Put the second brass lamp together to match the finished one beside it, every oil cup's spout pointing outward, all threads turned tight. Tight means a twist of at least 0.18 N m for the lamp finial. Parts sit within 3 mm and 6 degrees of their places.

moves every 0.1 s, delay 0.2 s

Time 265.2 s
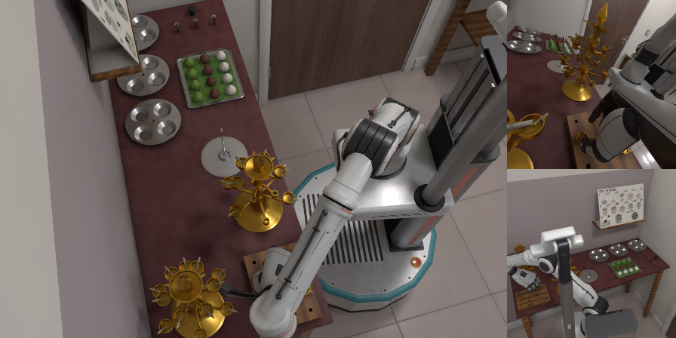C562 R504821343479597514540496591021t521537676i522597678m509561605r486557594l469556585e560720383

hold
hold
R500503501500499500500
R500506502
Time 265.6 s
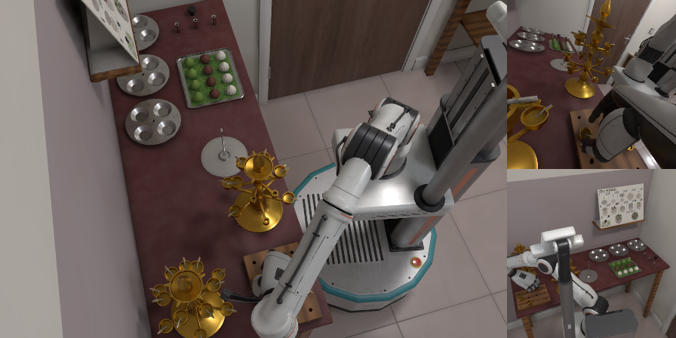C562 R503824342477597513539497592021t521537676i522597678m509561605r486557594l469556585e560721382

R501508502
R501508502
R501508501
R501506501
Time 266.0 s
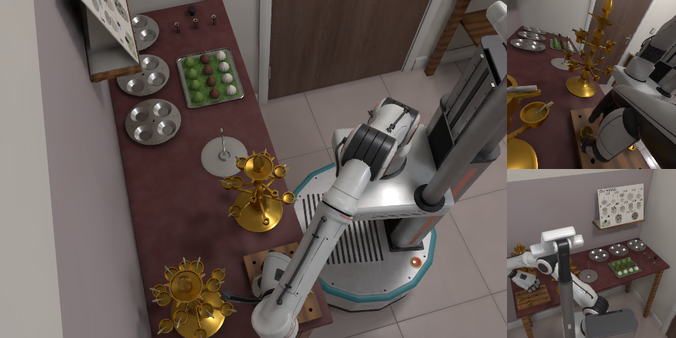C562 R503826343477597513538497592021t521537676i522597678m509561605r486557594l469556585e559722381

R500504501
R500502501
hold
hold
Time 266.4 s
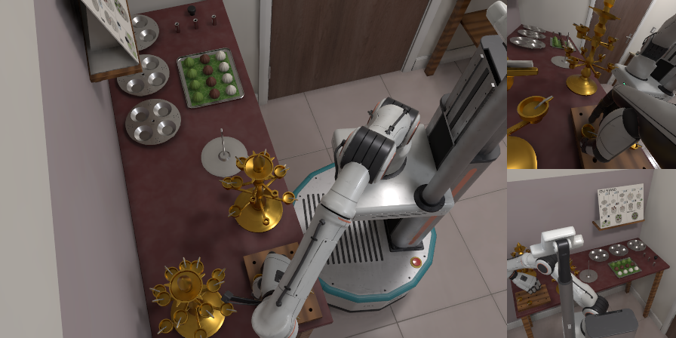C562 R503830343477597513538497592021t521537676i522597678m509561605r486557594l469556585e559723380

Rt500502500i499497500
Rt500504500i499495500
hold
Rt500504500i500494500
Rt500504500i501494500
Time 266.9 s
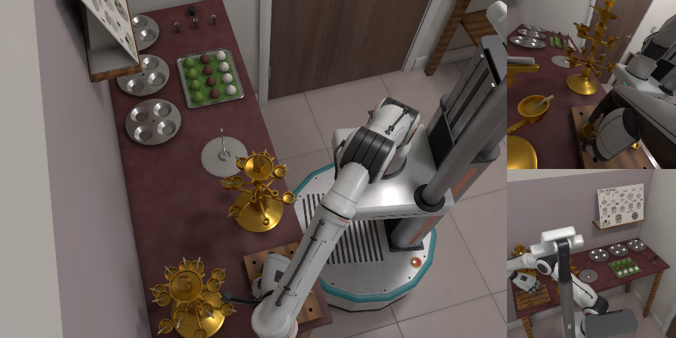C562 R503830343477597513538497592016t521540676i521593678m509561605r486557594l469556585e559723380

Rt501500500i500498500
Rt501504499i501495498m500500499r500500499l501500499
Rt501508498i501492497m500500496r500500496l501500496
Rt500510497i501491497m500500495
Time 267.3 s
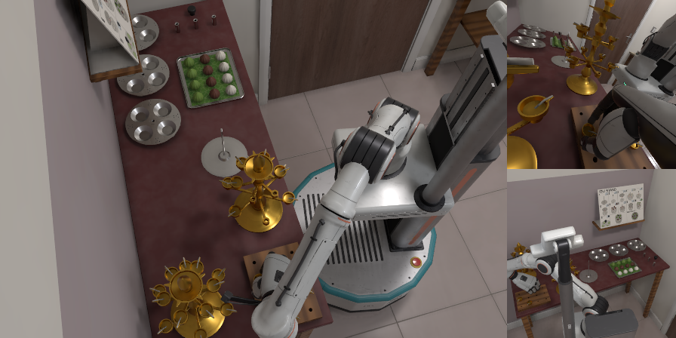C562 R503830343477597513538497592015t522540677i522591678m509561605r486557594l470556585e559723380

Rm500500495r500500496l501501496
Rt501510498i501491498m500500495r500500496l501501496
Rm500500496r500500496
Rm500500496r500501496l500501497
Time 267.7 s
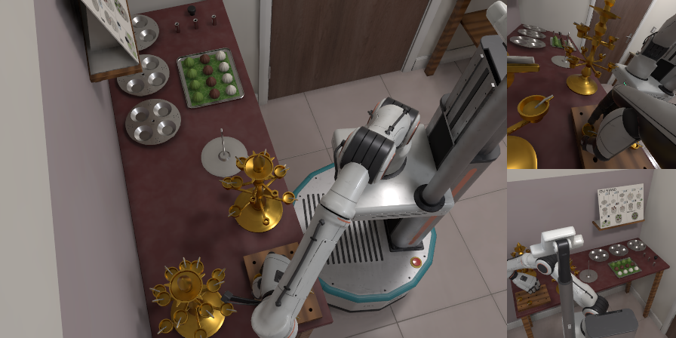C562 R503830343477597513538497592014t521541676i522590678m509562599r486557588l470557580e559723380

Rm500500496r500501496l500501497
R501497501
R501494501m500500496r500501496l500501497
R501490501
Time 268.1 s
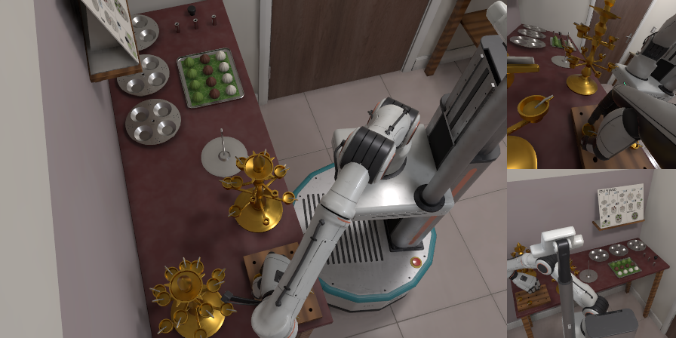C562 R503830343477597513538497592014t521542676i522591678m509562594r486558584l470558576e559723380

R501487501m500501497r499501497l500501497
R501483503500502500500m500502498r499502498
R501479506500504500500
R501478513501509500500
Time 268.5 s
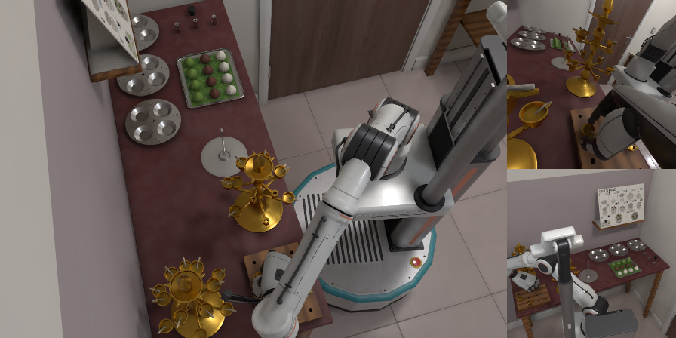C562 R504824343477597513539497592015t521541676i522590678m509563590r486559580l469559573e560721382

R502477519501514500500
R503475525501518500500
R504472529500521500500
R504471532500524500500
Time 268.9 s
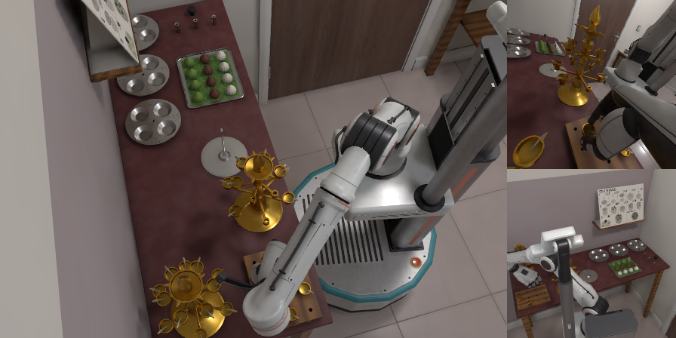C562 R504816349479596516552497585015t521541676i522590678m510564589r486560580l469559572e559718386

R505472534500524499500
R505475534500523499500
R505479533501522499500
R504485530501519499500
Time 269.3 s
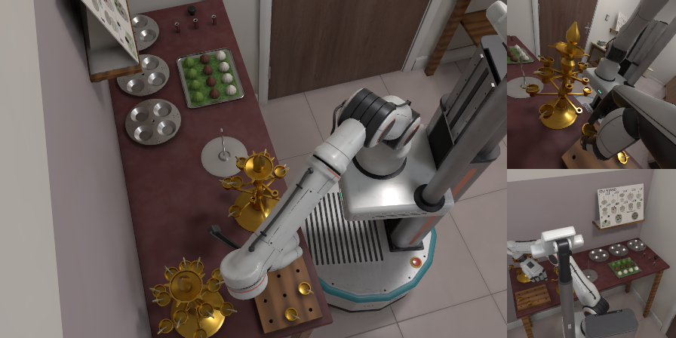C562 R506802365487597522581498559015t521542676i522591678m510564589r486560580l469559572e558709399

R502490526501516499500
R501496519501512499500
R501501513501509500500
R501502507
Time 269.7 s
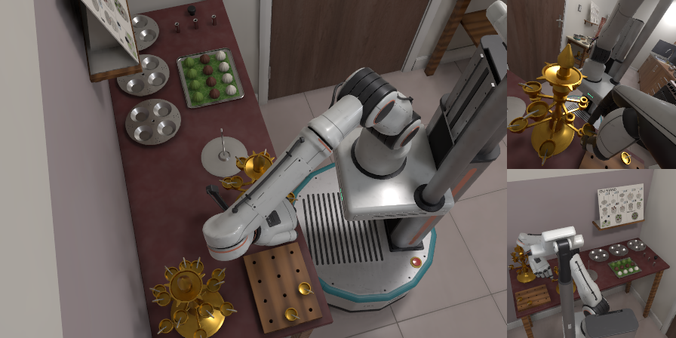C562 R507798375493597524592497539015t521542676i522591678m510564589r486560580l469559572e558706405

hold
hold
hold
R501500501
R501502501500500499500
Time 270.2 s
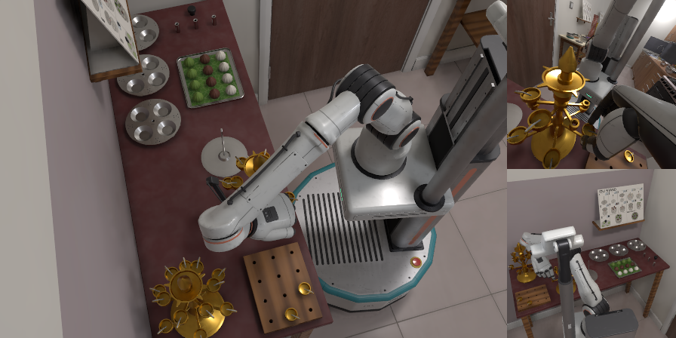C562 R507798377494596526594497534015t521542676i522591678m510564589r486560580l469559572e557706407

R501503501
R500503501
R501504501
R501504501
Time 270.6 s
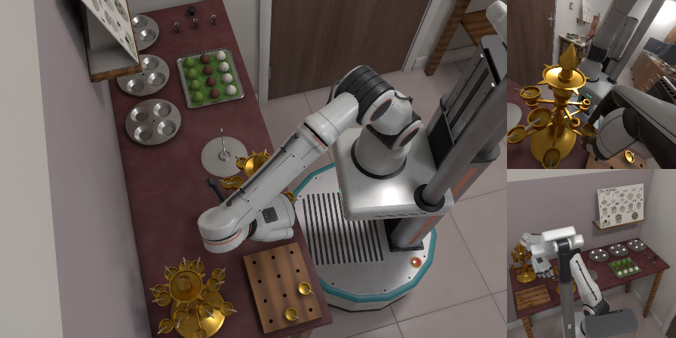C562 R507800377495596526594496534015t521542676i522591678m510564589r486560580l469559572e556706407

R501504501
R501504502
R501504502
R501504501
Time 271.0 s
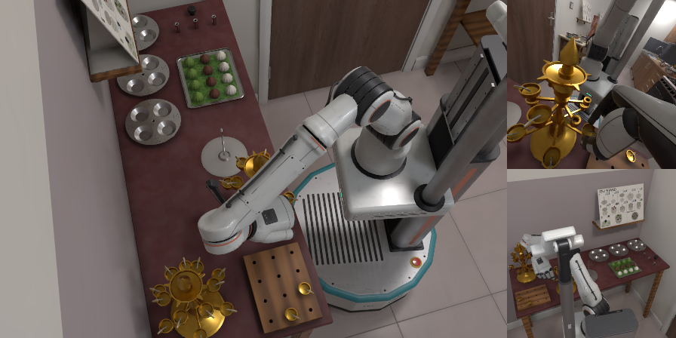C562 R507802377495596526594496534015t521541676i522590678m510564589r486560580l469559572e556707406

hold
R501500501
hold
hold
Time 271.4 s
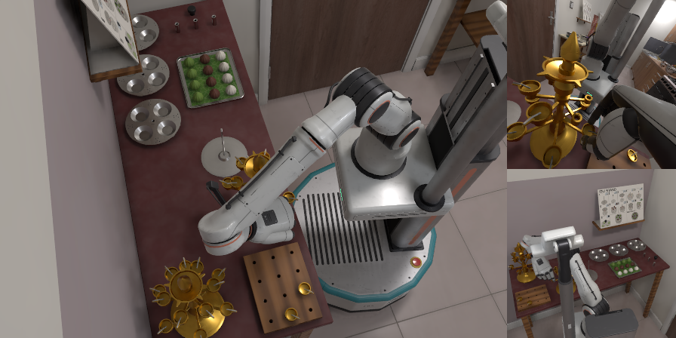C562 R508804377495596526594496534015t521541676i522590678m510564589r486560580l469559572e556707406

Rt501505499i500496499
Rt501500500i500499500
Rt500499500i500501500
Rt499498500i500502500
Rt500498500i500502500
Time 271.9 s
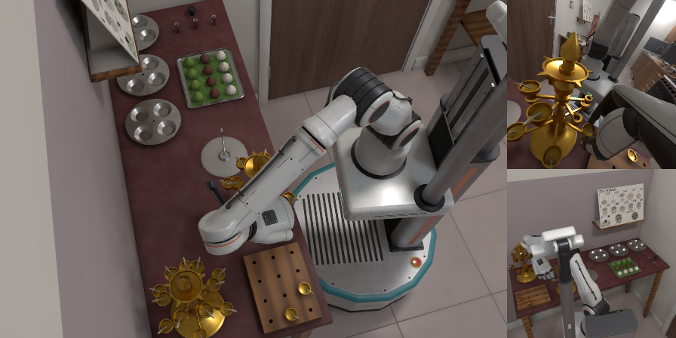C562 R508803377495597526594496534017t522540677i522592678m510564589r486560580l469559572e556707406

Rt500497500i500503500
Ri500503500m500499502r500499501l500499501
Rm500497505r500500505l501498505
Rm500499505r500499505l500498504
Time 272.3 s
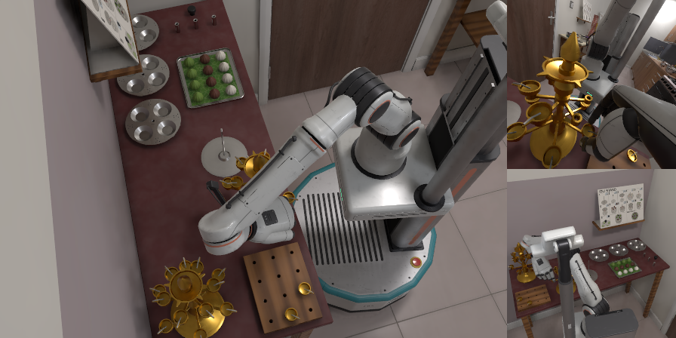C562 R508803377495597526594496534021t521538677i522594678m510564589r486560580l469559572e556707406

Rm499499510r500498510l501498508
Rl500499505
Rm499501506r500499506l501500504
R500497501m500500503r500500503l501500502
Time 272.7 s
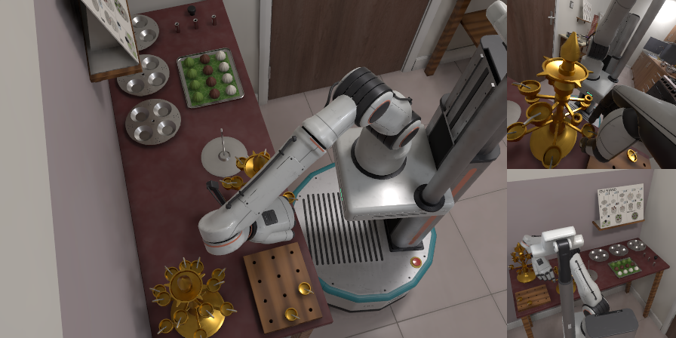C562 R508803377495596526594496534021t521537677i522596678m509561600r486557590l469556580e556707406

R500494501m500500503r500500503l501500502
R503493497499499500500m500500503l500500502
R507493490499497500500m500501503l500500502
R512497483499493500500
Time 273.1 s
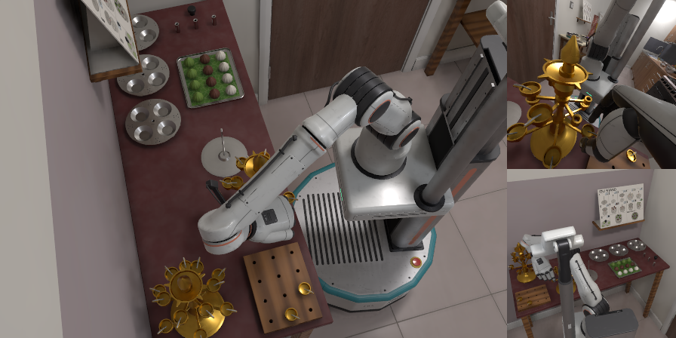C562 R508802377495597525594496535021t521537677i522597678m509561603r486557594l470556583e556706406

R516504477498489499500l501499501
R520511472497485498500
R523516468496483498500
R526519466495481497500
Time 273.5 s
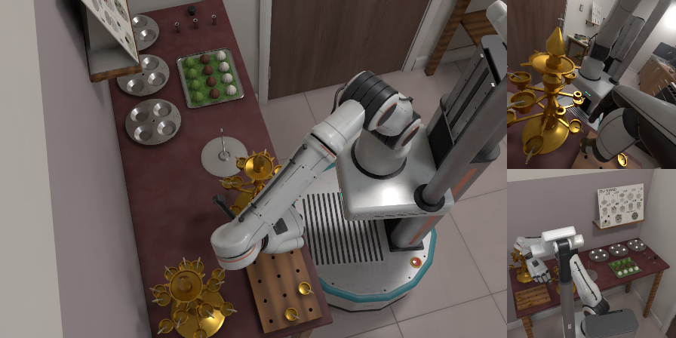C562 R513803368493597522589496546022t521537677i522597678m509562605r486557594l470556584e559707404

R526520465495480497500
R525521465495481497500
R524520466496482497500
R521520471496483497500
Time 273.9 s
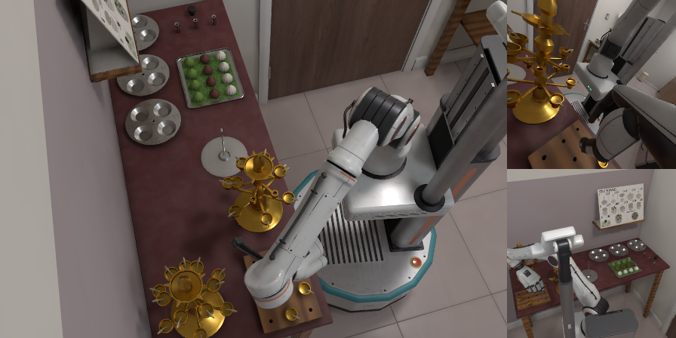C562 R525813351492599514569496572022t521537677i522597678m509562605r486557594l470555585e564710393

R517518475496486497500
R512515482497490497500
R508514488498493498500
R505510494498496499500
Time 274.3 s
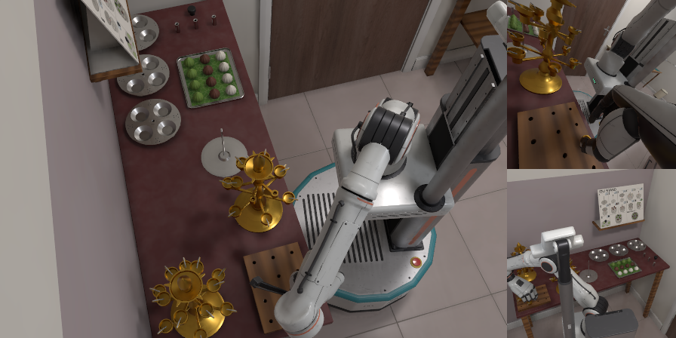C562 R533821339494599509552495585022t521537677i522597678m509562605r486557594l470555585e567714385

R502504498
hold
hold
hold
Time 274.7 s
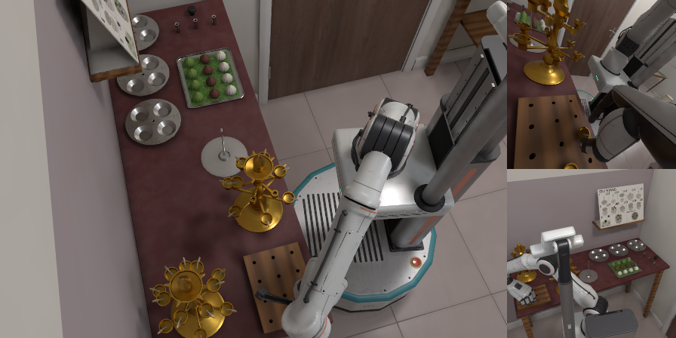C562 R534824337495600508549496587022t521537677i522597678m509562605r486557594l470555585e567716383

R500502501500500501500
R499505502
R499508502
R499509501
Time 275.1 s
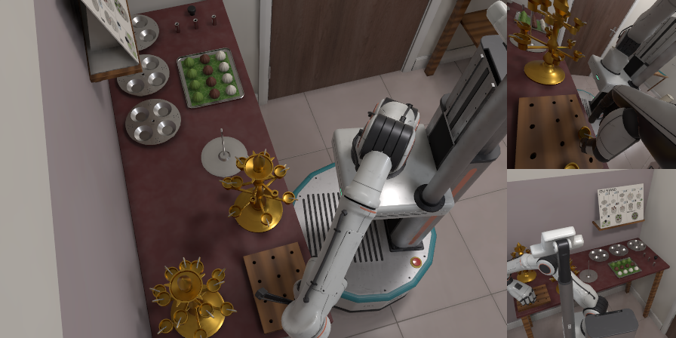C562 R534825337494600508549496587022t521537677i522597678m509562605r486557594l470555585e567716384

R500508501
R501506501
R501504501
hold
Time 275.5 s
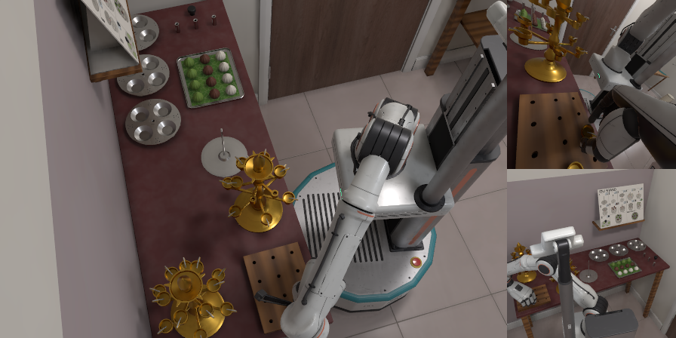C562 R534829337494600508549496587022t521537677i522597678m509562605r486557594l470555585e567717382

R500500501
Rt500503500i500496500
Rt500505500i500494500
Rt500505500i500494500
Rt500505500i500494500
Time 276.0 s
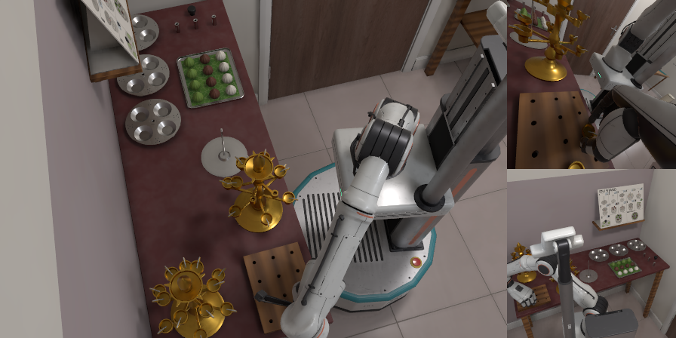C562 R534830337494600507549497587020t521538677i522595678m509562605r486557594l470555585e567717382

Rt500501499i500498499
Rt500504498i500494498m500500499r500500498l500500499
Rt501508498i501491497m500499495r500500496l501500496
Rt501511498i501490498r500500496
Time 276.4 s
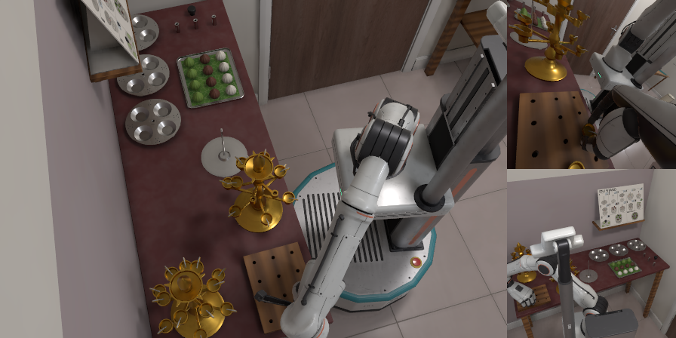C562 R534830337494600507549497587015t521540677i522591679m509562605r486557594l470555585e567717382

Ri501491498m500500495r500500496l501501496
Rm500500495r500500496l501501496
Rr500500496
Rm500500496r500501496l500501497
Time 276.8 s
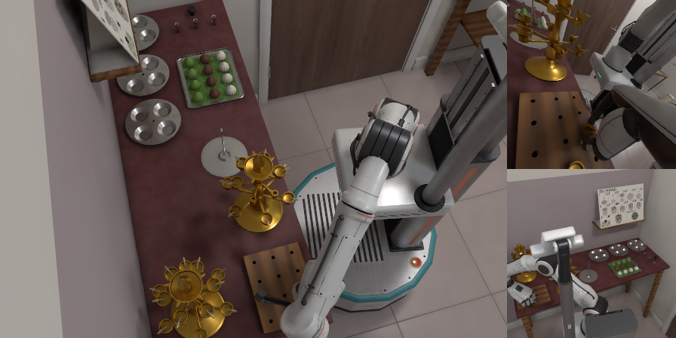C562 R534830337494600507549496587014t522541676i522590678m509562600r486557590l470556580e567717382

Rm500500496r500501496l500501497
R501499501
R501497501m500500496r500501496l500501497
R501494501
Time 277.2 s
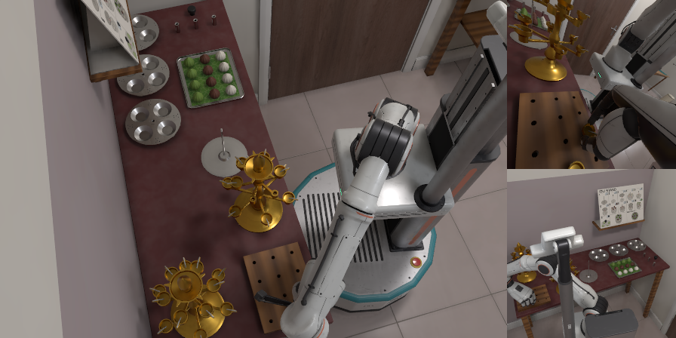C562 R534830337494600507549496587014t522541676i522590678m509562595r486557585l470557576e567717382

R500490501m500501497r499501497l500501498
R500487501m500502498r499502498l500501499
R499483504
R498478508
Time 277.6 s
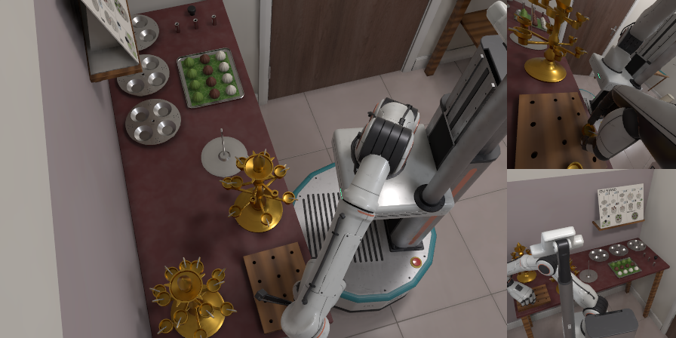C562 R534828337494600507549496587014t522541676i522590678m509562591r486558581l469558573e567716383

R495474516500502500500m500500499r500502499
R492470524500504500500
R489466532500504500500
R487462537501505500500
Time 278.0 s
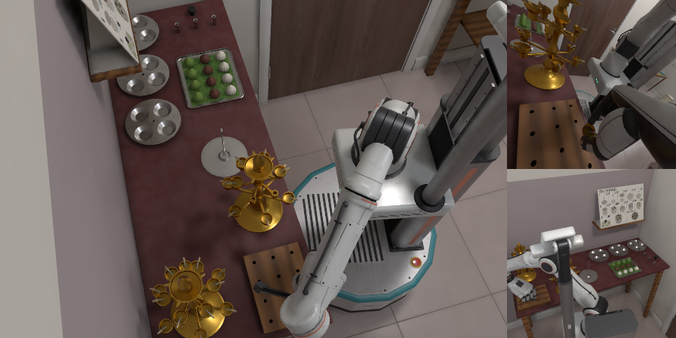C562 R532819341494600507550497587015t522541676i522590678m510564590r486560580l469559572e568712388

R486460540501506500500
R485459541501506500500
R485459541502506500500
R485460542502507500500
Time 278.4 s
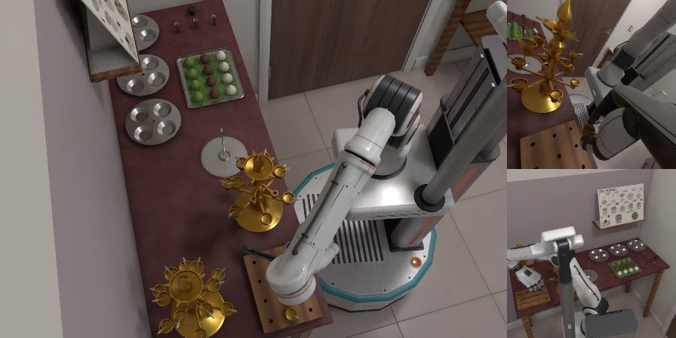C562 R527803355494600506556498583015t522541676i522590678m510564589r486561579l469559572e570703402

R485465541502507500500
R484468541502506500500
R486475536503505500500
R487481531503504500500
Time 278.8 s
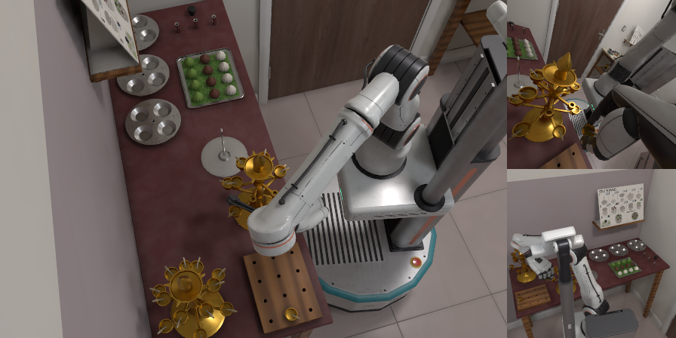C562 R520786373495600506563499578015t522541676i522590678m510564589r486561579l469559572e573697415

R490489525502503500500
R493496519502503500500
R496499510
R499500504
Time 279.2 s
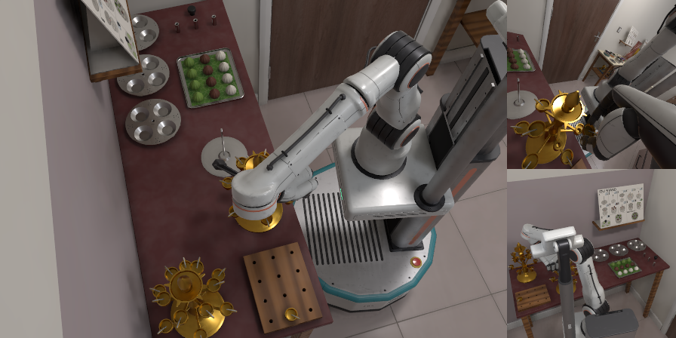C562 R514777386496600507568498574015t522541676i522590678m510564589r486561579l469559572e575695421

hold
hold
R500499501t500509498
R499501501
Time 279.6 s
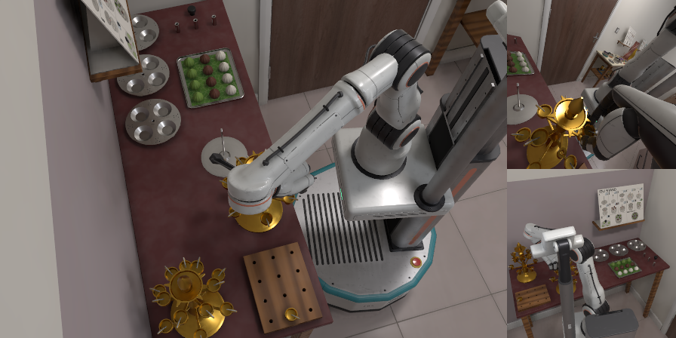C562 R513777389496600509569496573015t522541676i522590678m510564589r486561579l469559572e574695421

R499504500
R499505500
R500504501
R501503502
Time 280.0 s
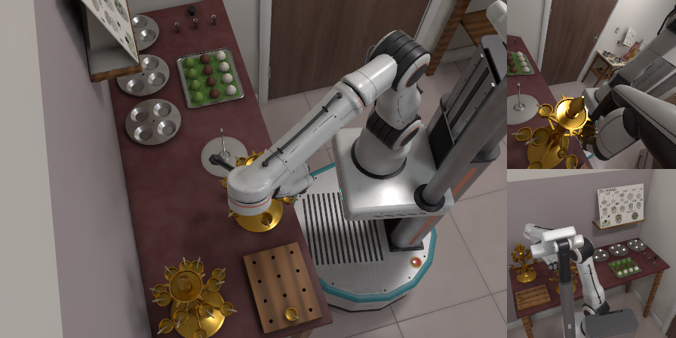C562 R513778388496600509569496573015t521541676i522590678m510564589r486561579l469559572e574695421

R501504502
R500504501
R501504501
R501504501
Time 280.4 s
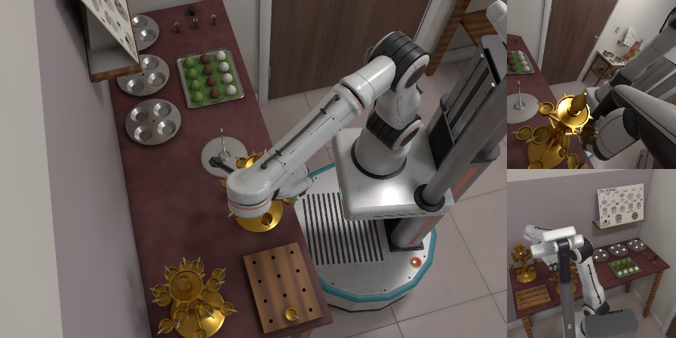C562 R513781389496600509569496573015t521541676i522590678m510564589r486561579l469559572e573696420

R501503501
R501502501
hold
hold
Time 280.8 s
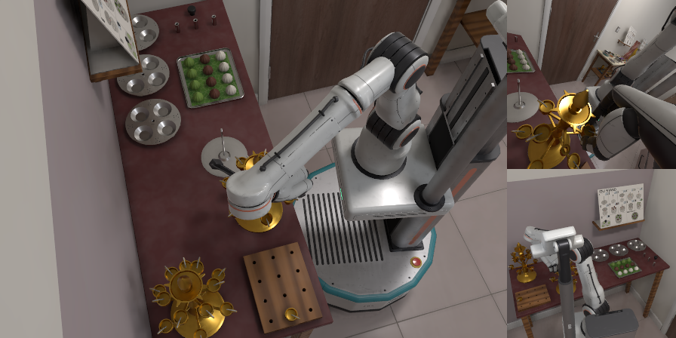C562 R513782388496600509569496573015t521541676i522590678m510564589r486561579l469559572e573696420

hold
Rt500505499i501495499
Rt501500500i500499500
Rt500499500i500501500
Rt500498500i500502500
Rt500498500i500502500
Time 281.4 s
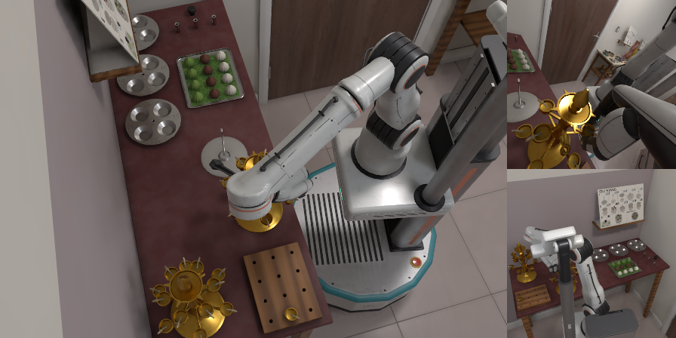C562 R513783388496600509569496573016t521540677i522591678m510564589r486561579l469559572e573696420

Rt500497500i500503500
Ri500504500m500499502r500499502l500499502
Rt500499500m500500503l500500504
Rm500497511r500497508l500498504
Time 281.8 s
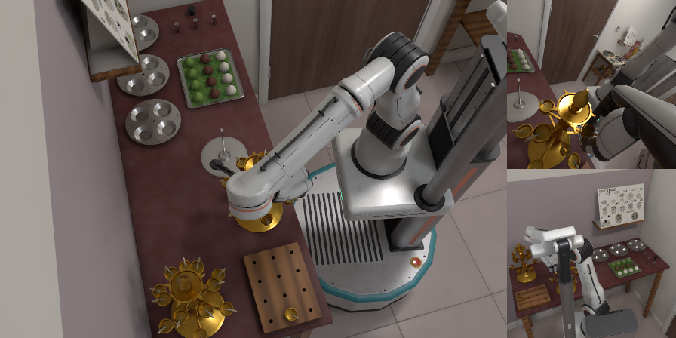C562 R513783388496600509569496573021t521537677i522594678m510564589r486561579l469559572e573696420

Rm499497511r500498506l501497508
Rm499501507
Rm499502505r500500503l500501504
R500497502m500500503r500500503l501500503
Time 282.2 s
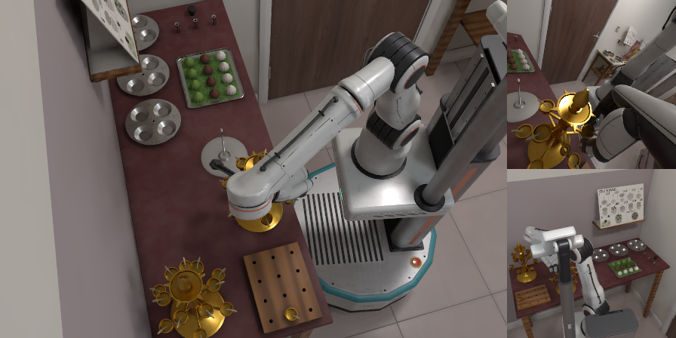C562 R513783388496600509569496573021t521537677i522597678m509560600r486558587l469556580e573696420

R500494501m500500503
R503492498m500500503r500500503
R508491492500499501500r500500503l501500501
R513497484500498501500r500500503
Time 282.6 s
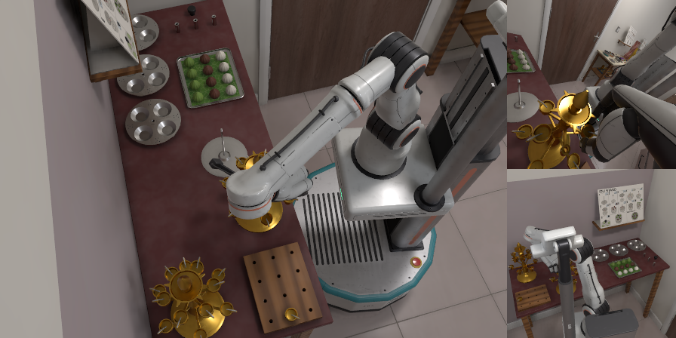C562 R513781388496600509569496573022t521537677i522597679m509561603r486558590l470556583e573696420

R516508477499496501500r500499502
R516519469499495500500
R514525462499494500500
R511528457499493499500
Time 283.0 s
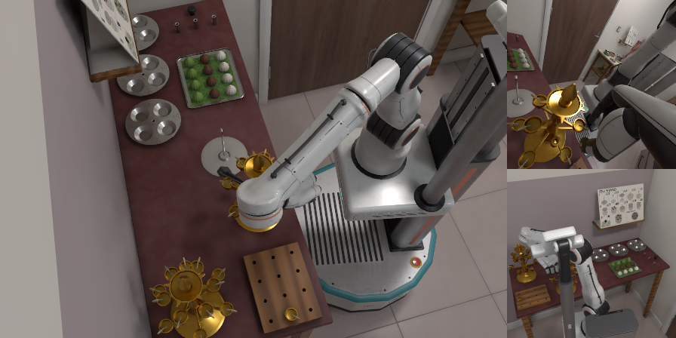C562 R518782380494599508565498576022t521537677i522597679m509562605r486557593l470556584e574696417

R507529454498493499500
R504530452498492499500
R503530452498492499500
R502530453498493499500
